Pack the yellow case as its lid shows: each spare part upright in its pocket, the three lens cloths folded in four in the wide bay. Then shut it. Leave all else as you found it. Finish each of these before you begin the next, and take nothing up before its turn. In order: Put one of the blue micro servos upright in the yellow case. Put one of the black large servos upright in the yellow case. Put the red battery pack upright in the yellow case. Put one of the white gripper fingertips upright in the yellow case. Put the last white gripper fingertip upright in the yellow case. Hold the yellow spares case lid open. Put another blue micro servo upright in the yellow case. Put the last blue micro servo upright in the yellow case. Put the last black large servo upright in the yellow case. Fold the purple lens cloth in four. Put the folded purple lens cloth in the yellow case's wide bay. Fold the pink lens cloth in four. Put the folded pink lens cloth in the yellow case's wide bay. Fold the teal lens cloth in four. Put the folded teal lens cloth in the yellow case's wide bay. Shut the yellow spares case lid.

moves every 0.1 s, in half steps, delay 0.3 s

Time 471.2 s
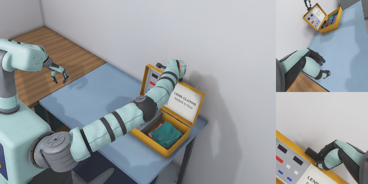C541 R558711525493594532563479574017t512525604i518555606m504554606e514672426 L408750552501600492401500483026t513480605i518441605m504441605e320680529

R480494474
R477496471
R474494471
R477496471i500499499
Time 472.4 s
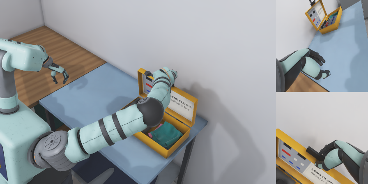C541 R545710510498593537563472572018t512524604i518554605m504554605e517657405 L408750552501600492401500483026t513480605i518441605m504441605e320680529

R478508474507500495500
R479508472507500495500
R481508476507500495500i500501500
R482508480505500494500
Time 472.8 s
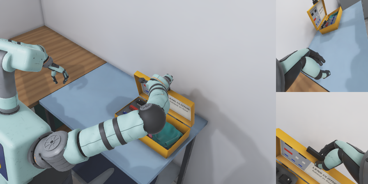C541 R540712504502590543561465571018t512524604i518554605m504554605e519659398 L408750552501600492401500483026t513480605i518441605m504441605e320680529

R487508481504500495500
R489506485504500498500
R492502488504500498500
R494502492
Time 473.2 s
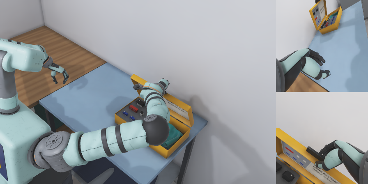C541 R536715500506588546560460569018t512524604i518555605m504555605e521663392 L408750552501600492401500483026t513480605i518441605m504441605e320680529

R497500495
hold
hold
hold
